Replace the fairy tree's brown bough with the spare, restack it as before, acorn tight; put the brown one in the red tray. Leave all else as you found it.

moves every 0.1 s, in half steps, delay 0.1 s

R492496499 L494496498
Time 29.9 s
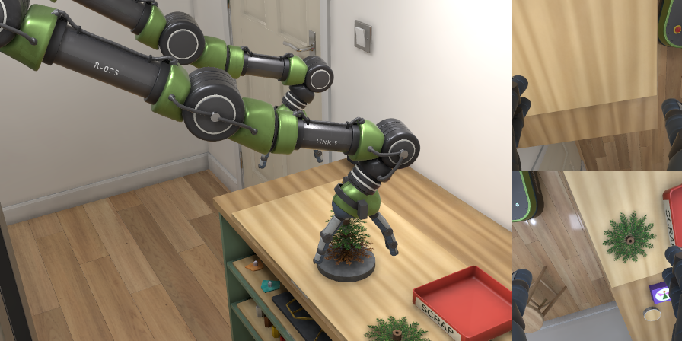C528 R539694530500600500598500518126t500425646i512574647m488574647e476608518 L511703646500600500402500481126t500575645i512426647m488426647e450614630

hold
hold
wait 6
R494496498t500501500i500499500m500499500
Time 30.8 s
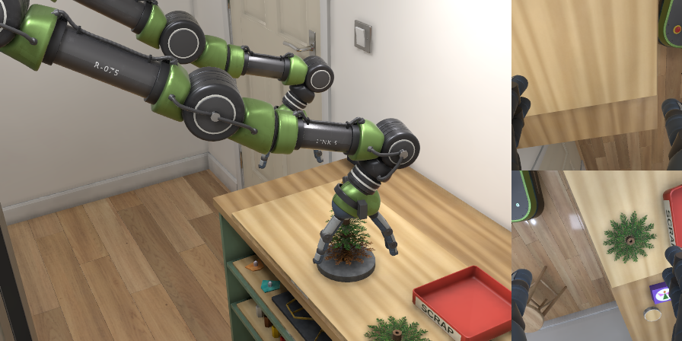C528 R539694530500600500598500518126t500425646i512574647m488574647e476608518 L511703646500600500402500481126t500575645i512426647m488426647e451613630

R498494499499504497500t500509500i500491500m500491500 L491500501497494497500
R501492503499508496500t500512500i500488500m500488500 L490504503496488494500
R506490506499514491500t500511500i500489500m500489500 L487512506491478490500
R509488512498520489500t500510499i500490499m500490499 L487516508488470487500
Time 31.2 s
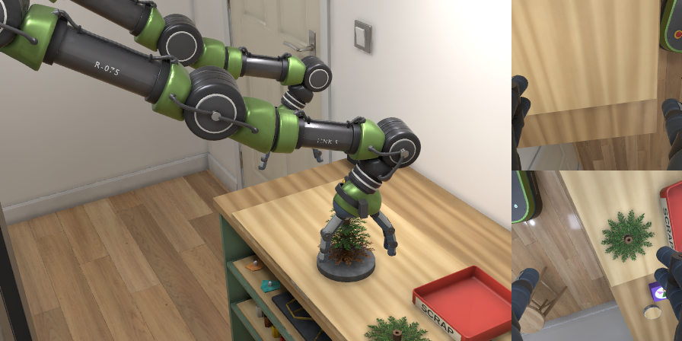C528 R540694530502600499599498514109t500436646i512562647m488562647e475608518 L511704647503600497403502475126t500575645i512426647m488426647e448617632

R510486512496522488500t500508501i500495501m500495501 L486518510484464486500
R512484515496524488500t500501500i500499500m500499500 L486516510484462486500
R512486513498524489500t500506501i500495501m500495501 L486512510484464486500
R512486513500524489500t500519500i500485500m500485500 L487510508484464486500
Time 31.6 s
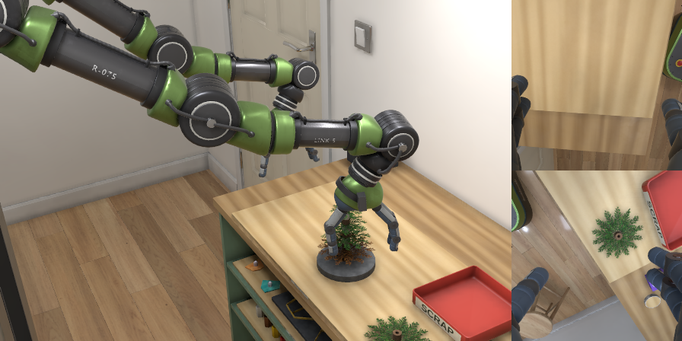C528 R543692533509600496600491500098t500442646i512557647m488557647e473611519 L509708648512599490412506454126t500575645i512426647m488426647e440624635

R510484512500524489500t500502500i500499500m500499500 L486506510484464486500
R508482513499524491500t500514499i500489500m500489500 L485504507481464487500
R506484513499524491500t500490499i500507499m500507499 L482500508481464487500
R506482513499526491500 L482496508481464487500
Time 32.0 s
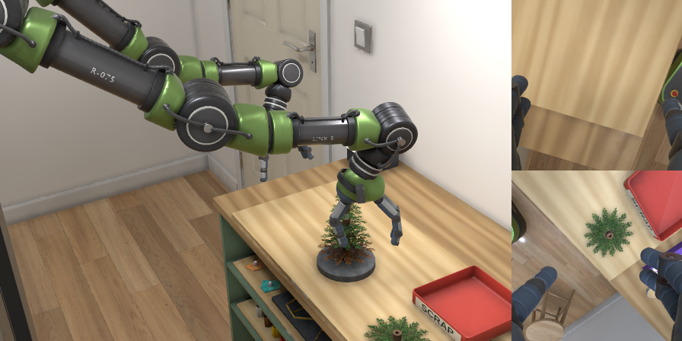C528 R546689535514599493598485485077t500454646i512548648m488548648e472614519 L508709650523596483425507434126t500575645i512426647m488426647e431631637

R506482513501526492500 L483492507479464486500
R505482515500526494500 L483488507479464488500
R503482514500526494500 L481486506479466488500
R501482515500526494500 L480482508479466488500
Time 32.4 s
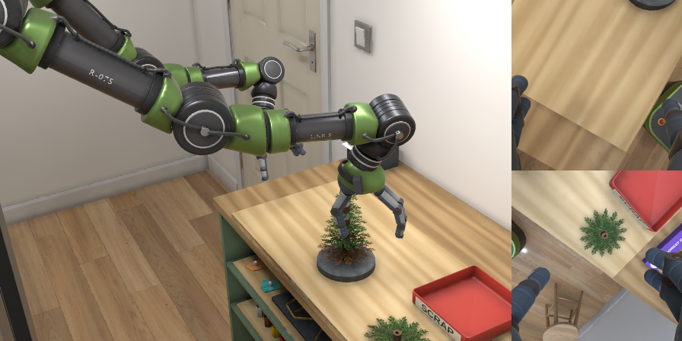C528 R548686538517598491593481470095t500444646i512556647m488556647e470615520 L505707651535591478442502419126t500575645i512426647m488426647e421637637

R499480515502526494500 L478478507477466487500
R499480515504526495500 L476474506477466487500
R499478515504526495500 L475470504475468487500
R496480516503526497500 L473466503474470489500
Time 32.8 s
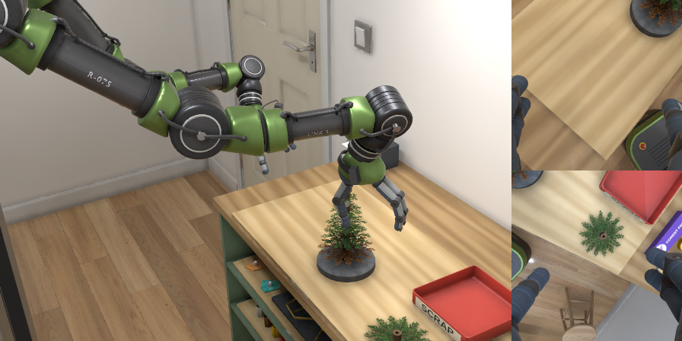C528 R548683541518598489586479454095t500443646i512556647m488556647e468618520 L502703653546585473460493409126t500575645i512426647m488426647e412642636

R496478518503526497500 L471462504474470489500
R494478517503526499500 L469458504472470488500
R494476517504526499500 L468454501473470486500
R491476518506526500500 L466450500471472485500
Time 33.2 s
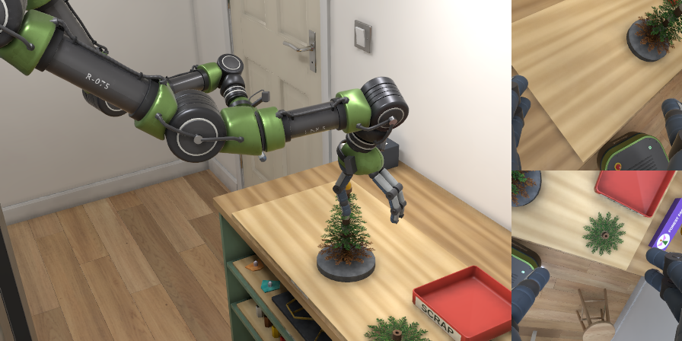C528 R548680544517598488578479441095t500443646i512556647m488556647e467619521 L497696654557576470477480405126t500575645i512426647m488426647e402646633

R489476519506528500500 L463446497471472485500
R487476519506528500500 L461440496469474487500
R486476521506528502500 L457436495469476485500
R484474522508526503500 L455430494468476484500
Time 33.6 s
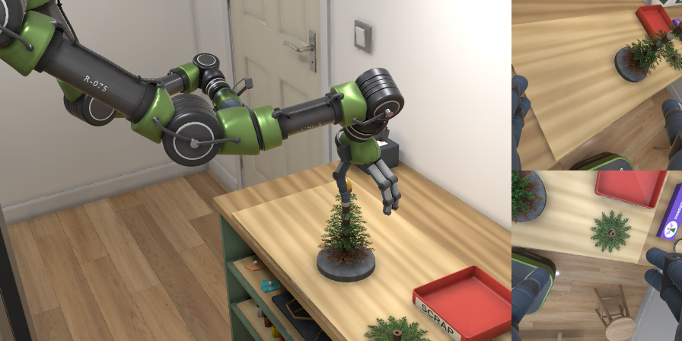C528 R546675548515598488566481427095t500443646i512556647m488556647e465621521 L491685653568565467490464407126t500575645i512426647m488426647e392649628

R483474524508526503500 L451426493468478484500
R480472525509526505500 L448422490466480483500
R478472524509528505500 L445416487466482481500
R477470523510528508500 L442412485467482480500
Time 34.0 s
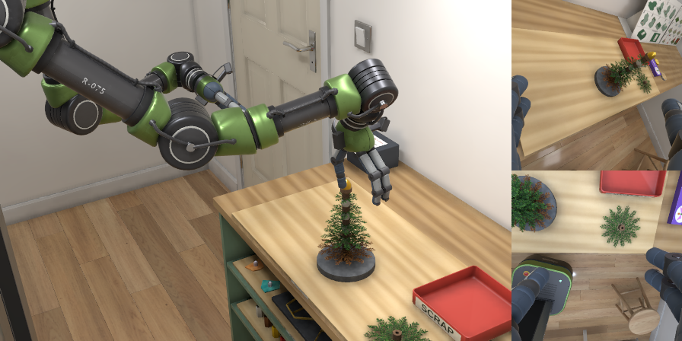C528 R543671553511599491553487417095t500443646i512556647m488556647e463623521 L482671652579551465498446416126t500575645i512426647m488426647e383651620

R474470525510528508500 L438406482465484479500
R471468526509526510500 L437402479465488479500
R471470526509524510500 L438404477467490480500
R472472524509522510500 L440410478471492479500
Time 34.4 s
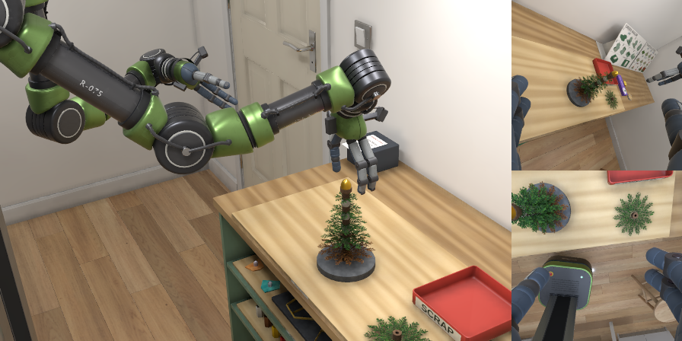C528 R538666558504600496539494408095t500443646i512556647m488556647e461625522 L471654649587533463497430429126t500575645i512426647m488426647e375652610

R479478518508516507500 L452430480478494484500
R483484511507512505500 L465450485485498488500
R492490505 L482474491
R495496502
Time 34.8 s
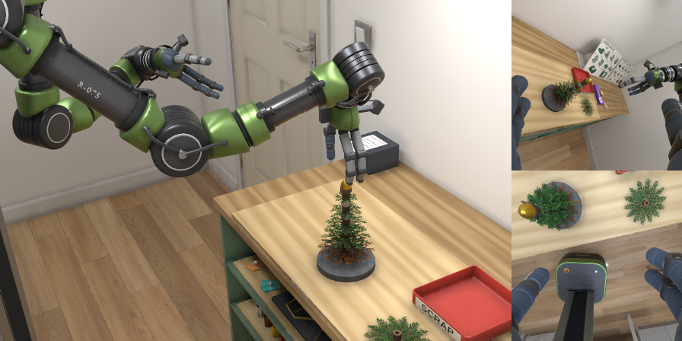C528 R535662561500600500531500405095t500443646i512556647m488556647e459626522 L464643647590523463493423437126t500575645i512426647m488426647e372651604

hold
hold
hold
hold
hold
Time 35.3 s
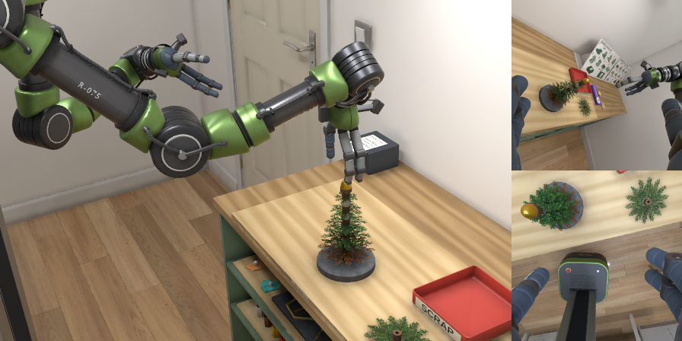C528 R535662561500600500531500405095t500443646i512556647m488556647e459626522 L464643647590522462493423437126t500575645i512426647m488426647e372651604

R497498497 L497498497
R495496496 L495498496
hold
L496498499
hold
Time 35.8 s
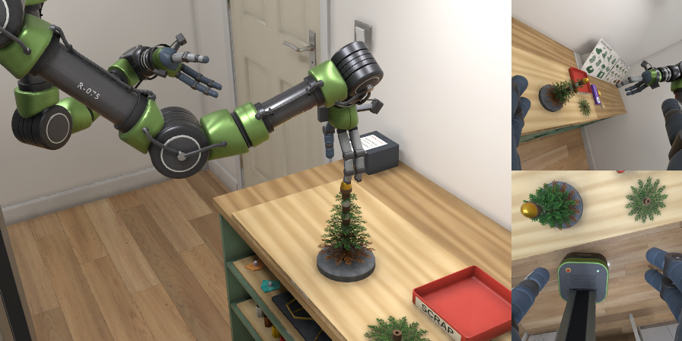C528 R535662561500600500531500405095t500443646i512556647m488556647e459627521 L464643646590522462493423437126t500575645i512426647m488426647e372651604

hold
B502499505
B507494518
B515489537
B521485552
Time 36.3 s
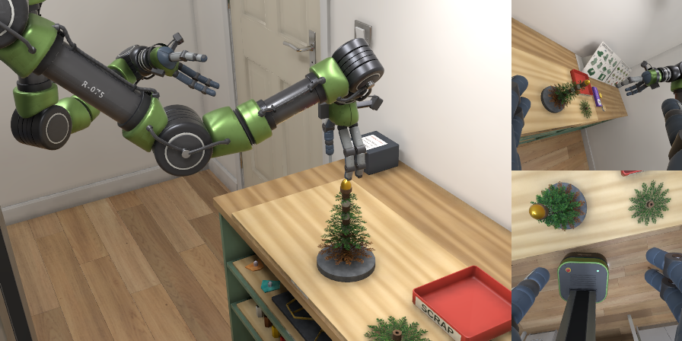C528 R538662571501600500538500408095t500443646i512556647m488556647e464627525 L461643652593522469497423437126t500575645i512426647m488426647e373651603

L506500496500500500500 B524483558
B524482557
B520485548
R494496498500500500500 B513490533
